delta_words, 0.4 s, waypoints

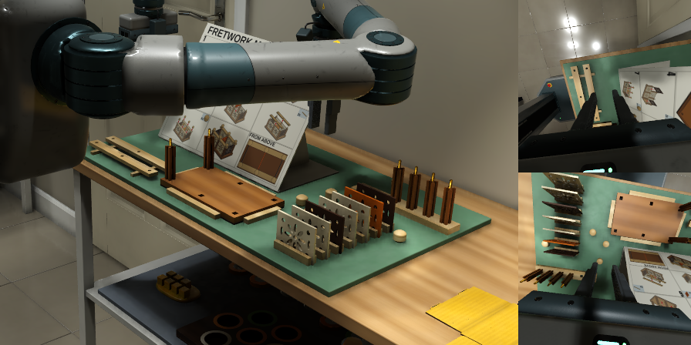R 153 569 1644, -1 100 0, -68 0 74, 34. L -226 581 1901, 0 100 0, 74 0 67, 38. Camera 747, 2 38 92, 100 -5 0

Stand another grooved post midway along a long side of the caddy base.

R right 161 down 39 near 21 tipaway 0 L right 0
